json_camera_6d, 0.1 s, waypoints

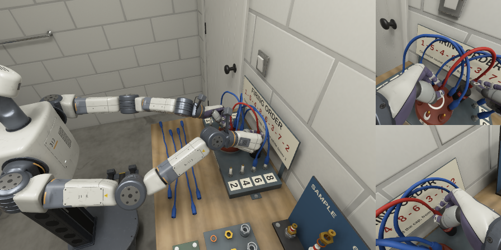R 280 32 792, 55 -19 82, 82 35 -46, 2, tips 13 36 124, 15 60 126, 7 45 62, -10 43 56, -22 42 51. L 185 -4 873, 71 71 3, -57 60 -56, 2, tips 14 -34 124, 16 -57 125, 7 -45 62, -10 -43 56, -22 -42 51. Base. Camera 1580, -10 -74 -67
{"right": {"position": [0.280, 0.032, 0.792], "rotation": [0.196, -0.919, -0.341, 0.815, 0.346, -0.464], "gripper": 0.002, "thumb": [0.013, 0.036, 0.124], "index": [0.015, 0.060, 0.126], "middle": [0.007, 0.045, 0.062], "ring": [-0.010, 0.043, 0.056], "little": [-0.022, 0.042, 0.051]}, "left": {"position": [0.185, -0.004, 0.873], "rotation": [0.420, -0.380, -0.824, -0.571, 0.596, -0.565], "gripper": 0.002, "thumb": [0.014, -0.034, 0.124], "index": [0.016, -0.057, 0.125], "middle": [0.007, -0.045, 0.062], "ring": [-0.010, -0.043, 0.056], "little": [-0.022, -0.042, 0.051]}, "base": [0.000, 0.000, 0.000]}

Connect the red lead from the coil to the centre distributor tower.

{"right": {"position": [0.284, 0.033, 0.793], "rotation": [0.255, -0.905, -0.339, 0.817, 0.390, -0.424], "gripper": 0.000, "thumb": [0.016, 0.054, 0.118], "index": [0.019, 0.039, 0.118], "middle": [0.007, 0.045, 0.062], "ring": [-0.010, 0.044, 0.055], "little": [-0.021, 0.042, 0.051]}, "left": {"position": [0.185, -0.002, 0.874], "rotation": [0.413, -0.372, -0.831, -0.573, 0.604, -0.555], "gripper": 0.000, "thumb": [0.018, -0.053, 0.118], "index": [0.019, -0.040, 0.118], "middle": [0.007, -0.045, 0.063], "ring": [-0.010, -0.043, 0.056], "little": [-0.021, -0.041, 0.051]}, "base": [0.000, 0.000, 0.000]}
